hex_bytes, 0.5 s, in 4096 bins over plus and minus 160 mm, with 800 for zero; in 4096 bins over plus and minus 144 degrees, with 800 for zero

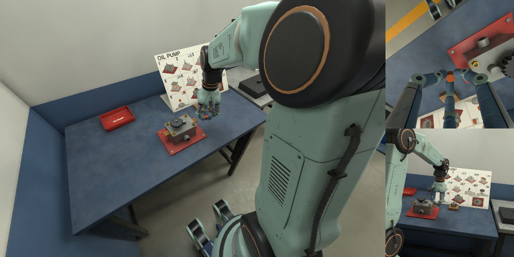R 61 441 455, -2 100 0, -89 -1 46, 14, tips 0 -14 146, 14 8 147, -13 7 146. Camera 554, 0 76 65, 100 0 0

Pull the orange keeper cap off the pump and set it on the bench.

7016CBBB6800800800FFF80080080080C80C800800800800
